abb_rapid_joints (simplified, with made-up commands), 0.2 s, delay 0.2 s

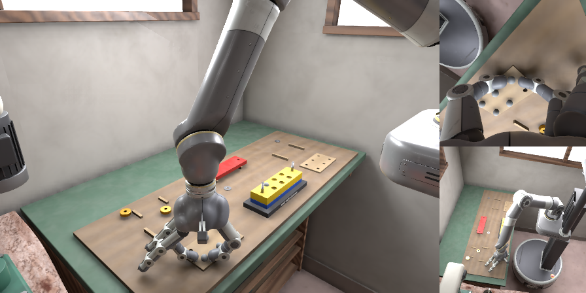R joints -36 52 16 106 -38 30 18, 395 390 21, 0 0 -100, 67 75 0, 20, tips 0 -23 158, 30 124 157, 0 20 160, -30 122 159. Torso joints 825. Base. Camera -1 708 516, 67 -62 -40, -68 -73 0
MoveAbsJ [-36.3,52.2,15.8,106.2,-37.5,30.1,17.6], v10, fine, tool0;
g_MoveTo 19.8;
Set_thumb [0.0,-22.9,157.8];
Set_index [30.3,124.3,156.8];
Set_middle [0.0,20.3,159.7];
Set_ring [-30.3,122.2,159.3];
Set_torso [824.7];
Set_base [0.0,0.0,0.0];

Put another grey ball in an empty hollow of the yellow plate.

MoveAbsJ [-36.3,52.2,15.8,106.3,-37.5,29.9,17.7], v10, fine, tool0;
g_MoveTo 10.8;
Set_thumb [0.0,-19.7,157.8];
Set_index [30.3,123.8,157.4];
Set_middle [0.0,14.7,159.7];
Set_ring [-30.3,125.1,157.3];
